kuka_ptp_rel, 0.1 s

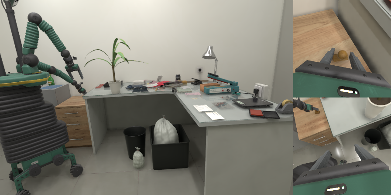R joints 35 11 27 144 67 17 68, 412 -159 984, 36 30 -88, 64 -77 0, 90. L joints 32 107 36 33 121 -11 12, 713 410 656, 59 10 -80, 16 -99 0, 55. Torso joints 678. Base. Camera -179 -1792 1174, 65 72 -26, 73 -68 -6

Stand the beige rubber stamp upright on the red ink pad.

L: PTP_REL {A1 0.06, A2 0.02, A3 0.21, A4 -0.06, A5 0.01, A6 -0.13, A7 -0.23}
L: GRIP(49.1)
